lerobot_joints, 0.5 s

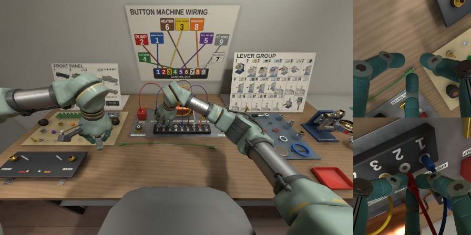R joints 71 6 -67 80 -156 104 173, 595 70 72, 29 24 -92, 70 60 38, 9, tips 0 -14 145, 10 7 144, -9 6 145. L joints 100 52 -94 125 -138 134 112, 402 302 150, 0 29 -96, 0 96 29, 23, tips 0 20 146, 17 -9 146, -17 -10 146. Torso joints 308. Base. Head 0 42. Camera 109 2 549, 73 0 -68, 0 -100 0
{"right_j1.pos": 71.1, "right_j2.pos": 5.8, "right_j3.pos": -66.6, "right_j4.pos": 80.1, "right_j5.pos": -156.2, "right_j6.pos": 104.3, "right_j7.pos": 172.7, "right_grip.pos": 6, "right_thumb_x.pos": 0.0, "right_thumb_y.pos": -14.0, "right_thumb_z.pos": 144.5, "right_index_x.pos": 10.3, "right_index_y.pos": 6.8, "right_index_z.pos": 144.4, "right_middle_x.pos": -9.0, "right_middle_y.pos": 5.9, "right_middle_z.pos": 144.6, "left_j1.pos": 100.2, "left_j2.pos": 52.4, "left_j3.pos": -93.7, "left_j4.pos": 125.0, "left_j5.pos": -138.2, "left_j6.pos": 134.5, "left_j7.pos": 111.8, "left_grip.pos": 16, "left_thumb_x.pos": 0.0, "left_thumb_y.pos": 20.0, "left_thumb_z.pos": 146.4, "left_index_x.pos": 16.6, "left_index_y.pos": -9.4, "left_index_z.pos": 146.4, "left_middle_x.pos": -17.0, "left_middle_y.pos": -9.7, "left_middle_z.pos": 146.3, "t1.pos": 308.5, "forward.pos": 0.0, "left.pos": 0.0, "turn_left.pos": 0.0, "pan.pos": -0.1, "tilt.pos": 42.4}

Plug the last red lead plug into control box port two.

{"right_j1.pos": 70.8, "right_j2.pos": 5.7, "right_j3.pos": -66.5, "right_j4.pos": 80.0, "right_j5.pos": -156.5, "right_j6.pos": 104.1, "right_j7.pos": 172.7, "right_grip.pos": 0, "right_thumb_x.pos": 0.0, "right_thumb_y.pos": -9.9, "right_thumb_z.pos": 142.5, "right_index_x.pos": -5.6, "right_index_y.pos": 2.7, "right_index_z.pos": 135.5, "right_middle_x.pos": 6.8, "right_middle_y.pos": 2.6, "right_middle_z.pos": 135.8, "left_j1.pos": 100.3, "left_j2.pos": 52.2, "left_j3.pos": -94.0, "left_j4.pos": 124.9, "left_j5.pos": -138.1, "left_j6.pos": 134.7, "left_j7.pos": 111.5, "left_grip.pos": 16, "left_thumb_x.pos": 0.0, "left_thumb_y.pos": 20.0, "left_thumb_z.pos": 146.5, "left_index_x.pos": 16.6, "left_index_y.pos": -9.6, "left_index_z.pos": 146.3, "left_middle_x.pos": -16.7, "left_middle_y.pos": -9.8, "left_middle_z.pos": 146.3, "t1.pos": 308.6, "forward.pos": 0.0, "left.pos": -0.1, "turn_left.pos": 0.0, "pan.pos": -0.1, "tilt.pos": 42.4}
